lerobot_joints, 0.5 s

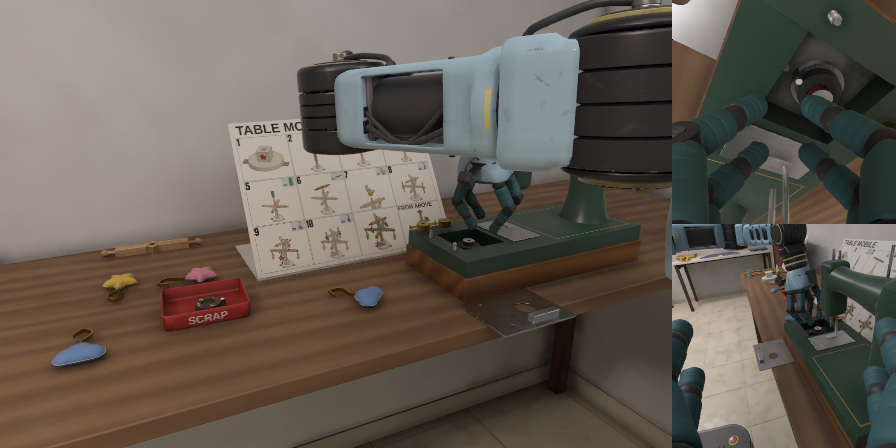R joints -7 44 38 102 -45 99 -148, 369 -337 265, 19 98 -7, 98 -20 -9, 112, tips 19 -66 131, 19 66 131, -19 66 131, -19 -66 131. L joints 86 28 -88 96 83 -76 -78, 498 21 113, 14 -21 -97, 83 56 0, 20, tips 18 18 131, 19 -18 131, -19 -18 131, -19 18 131. Torso joints 615. Camera -162 516 370, 90 -31 -31, -33 -94 -2
{"right_j1.pos": -7.3, "right_j2.pos": 44.3, "right_j3.pos": 38.4, "right_j4.pos": 101.6, "right_j5.pos": -44.9, "right_j6.pos": 99.4, "right_j7.pos": -147.6, "right_grip.pos": 100, "right_thumb_x.pos": 18.6, "right_thumb_y.pos": -65.8, "right_thumb_z.pos": 131.2, "right_index_x.pos": 18.6, "right_index_y.pos": 65.7, "right_index_z.pos": 131.2, "right_middle_x.pos": -18.6, "right_middle_y.pos": 65.7, "right_middle_z.pos": 131.2, "right_ring_x.pos": -18.6, "right_ring_y.pos": -65.7, "right_ring_z.pos": 131.2, "left_j1.pos": 85.9, "left_j2.pos": 28.1, "left_j3.pos": -87.9, "left_j4.pos": 96.3, "left_j5.pos": 83.2, "left_j6.pos": -76.0, "left_j7.pos": -77.7, "left_grip.pos": 18, "left_thumb_x.pos": 18.3, "left_thumb_y.pos": 18.3, "left_thumb_z.pos": 131.5, "left_index_x.pos": 18.6, "left_index_y.pos": -18.4, "left_index_z.pos": 131.1, "left_middle_x.pos": -18.6, "left_middle_y.pos": -18.4, "left_middle_z.pos": 131.3, "left_ring_x.pos": -18.6, "left_ring_y.pos": 18.3, "left_ring_z.pos": 131.0, "t1.pos": 614.6}

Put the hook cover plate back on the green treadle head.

{"right_j1.pos": -7.2, "right_j2.pos": 44.4, "right_j3.pos": 38.4, "right_j4.pos": 101.6, "right_j5.pos": -44.9, "right_j6.pos": 99.3, "right_j7.pos": -147.4, "right_grip.pos": 100, "right_thumb_x.pos": 18.6, "right_thumb_y.pos": -65.8, "right_thumb_z.pos": 131.2, "right_index_x.pos": 18.6, "right_index_y.pos": 65.7, "right_index_z.pos": 131.2, "right_middle_x.pos": -18.6, "right_middle_y.pos": 65.7, "right_middle_z.pos": 131.2, "right_ring_x.pos": -18.6, "right_ring_y.pos": -65.7, "right_ring_z.pos": 131.2, "left_j1.pos": 88.8, "left_j2.pos": 25.4, "left_j3.pos": -91.7, "left_j4.pos": 117.1, "left_j5.pos": 88.2, "left_j6.pos": -88.1, "left_j7.pos": -83.0, "left_grip.pos": 19, "left_thumb_x.pos": 18.3, "left_thumb_y.pos": 18.4, "left_thumb_z.pos": 131.4, "left_index_x.pos": 18.6, "left_index_y.pos": -18.6, "left_index_z.pos": 131.1, "left_middle_x.pos": -18.6, "left_middle_y.pos": -18.7, "left_middle_z.pos": 131.2, "left_ring_x.pos": -18.6, "left_ring_y.pos": 18.9, "left_ring_z.pos": 131.0, "t1.pos": 613.6}
